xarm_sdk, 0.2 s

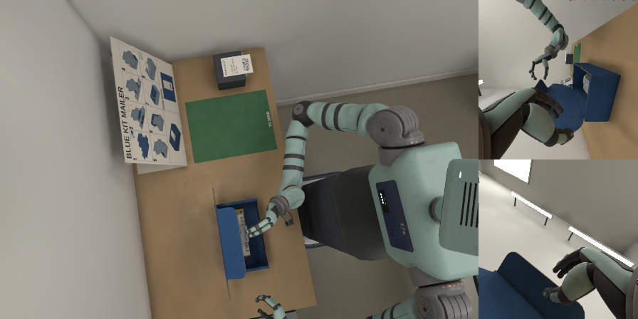R 478 -18 243, 93 36 -4, 0 12 99, 30, tips 13 18 105, 17 61 106, 3 60 105. L 485 218 155, 68 -33 -66, 12 93 -35, 30, tips 13 -18 104, 18 -61 105, 3 -60 105. Base. Camera 516 -93 1209, -5 -15 -99, -98 18 2
right.set_servo_cartesian([478.0, -17.9, 243.2, 92.5, 6.7, 111.2])
right.set_gripper_position(314)
right.move_thumb(12.6, 18.2, 104.8)
right.move_index(17.4, 61.0, 105.7)
right.move_middle(3.4, 60.1, 105.3)
left.set_servo_cartesian([484.6, 218.5, 155.4, -152.1, 41.9, -167.7])
left.set_gripper_position(312)
left.move_thumb(12.8, -18.3, 104.1)
left.move_index(17.6, -60.6, 104.9)
left.move_middle(3.4, -60.3, 104.9)
base.move(0.0, 0.0, 0.0)

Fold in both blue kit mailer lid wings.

right.set_servo_cartesian([482.0, -37.6, 236.7, 90.3, 15.2, 113.8])
right.set_gripper_position(315)
right.move_thumb(12.8, 18.2, 104.8)
right.move_index(17.6, 61.6, 105.7)
right.move_middle(3.4, 59.9, 105.3)
left.set_servo_cartesian([489.7, 215.1, 159.5, -149.8, 49.0, -170.8])
left.set_gripper_position(317)
left.move_thumb(12.9, -17.9, 104.2)
left.move_index(17.6, -60.8, 105.0)
left.move_middle(3.4, -60.5, 105.0)
base.move(0.0, -0.1, 0.0)
